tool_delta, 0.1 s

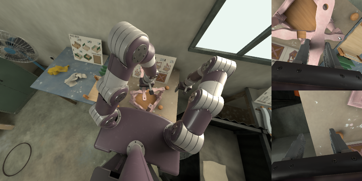R 414 769 377, -1 100 0, -96 -1 27, 62. L 61 619 335, -11 99 9, -99 -11 -5, 37. Base. Camera 1675, 0 89 45, 100 0 0

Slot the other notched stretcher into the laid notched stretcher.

R494486524501499499500 L528460515508507494490 B500500500
